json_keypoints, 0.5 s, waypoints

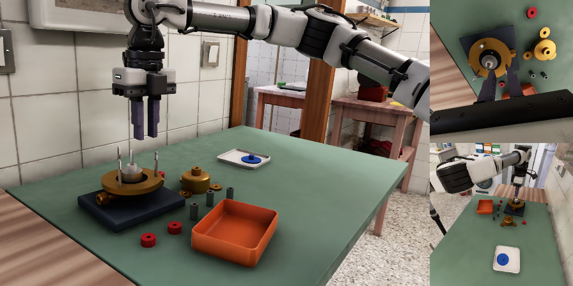R 777 177 1010, -1 1 -100, -16 -99 0, 21. Base. Camera 322 626 1183, 53 -80 -29, -83 -56 5
{"arm": {"points": [778.4, 176.2, 1130.2, 780.5, 197.3, 1010.3, 774.0, 156.7, 1010.1]}, "base": [0.0, 0.0, 0.000]}

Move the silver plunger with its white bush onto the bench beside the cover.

{"arm": {"points": [785.2, 205.4, 1122.6, 789.1, 226.3, 1002.7, 780.7, 186.0, 1002.5]}}
